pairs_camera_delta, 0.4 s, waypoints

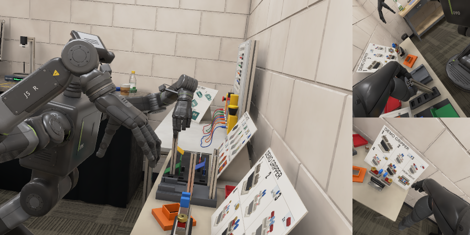R -105 82 684, -10 97 20, 99 12 -8, 96, tips 15 -12 123, 21 106 124, 4 106 125, -13 107 122, -28 104 102. L -1 69 1273, -10 97 20, 12 -19 97, 7, tips 15 -31 124, 15 -61 125, 7 -45 63, -10 -43 56, -22 -42 51. Base. Camera 524, 10 -97 -20

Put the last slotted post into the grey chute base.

R: position x=+0 y=+0 z=+0 rotation rx=+0.1 ry=+0.0 rz=+0.0 | L: position x=+41 y=-6 z=-44 rotation rx=+0.1 ry=-0.5 rz=-0.1 grip=-7 thumb thumb_x=+1 thumb_y=-11 thumb_z=-3 index index_x=+2 index_y=+9 index_z=-3 middle middle_x=+0 middle_y=+0 middle_z=+0 ring ring_x=+0 ring_y=+0 ring_z=+0 little little_x=+0 little_y=+0 little_z=+0 | base forward=+0 left=+0 turn_left=+0.0
